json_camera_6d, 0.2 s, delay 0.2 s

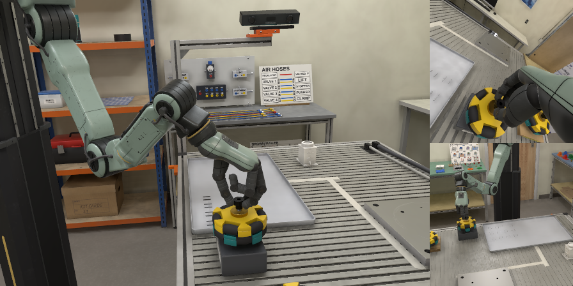R 52 126 793, 4 95 31, 100 -1 -9, 15, tips 18 39 148, 31 73 150, 8 74 149, -13 48 75. Base. Camera 517, -4 -95 -30
{"arm": {"position": [0.052, 0.126, 0.793], "rotation": [0.084, -0.312, 0.946, 0.996, -0.010, -0.092], "gripper": 0.015, "thumb": [0.018, 0.039, 0.148], "index": [0.031, 0.073, 0.150], "middle": [0.008, 0.074, 0.149], "ring": [-0.013, 0.048, 0.075]}, "base": [0.000, 0.000, 0.000]}

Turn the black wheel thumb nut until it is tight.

{"arm": {"position": [0.053, 0.125, 0.794], "rotation": [0.693, -0.238, 0.680, 0.720, 0.186, -0.668], "gripper": 0.000, "thumb": [0.021, 0.055, 0.143], "index": [0.030, 0.065, 0.147], "middle": [0.007, 0.066, 0.146], "ring": [-0.013, 0.049, 0.071]}, "base": [0.000, 0.000, 0.000]}
